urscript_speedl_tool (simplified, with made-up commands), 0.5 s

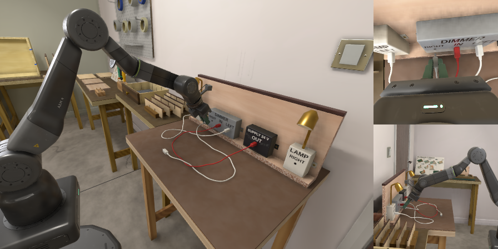R 103 359 772, 45 83 33, 59 0 -81, 12. Base. Camera 425, 1 44 90, 100 -3 0

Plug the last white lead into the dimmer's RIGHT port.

speedl(in_tool([0.031, 0.001, 0.020, 0.00, 0.01, 0.00]), a=5)
rq_move(255)
set_base([0.000, 0.000, 0.000])
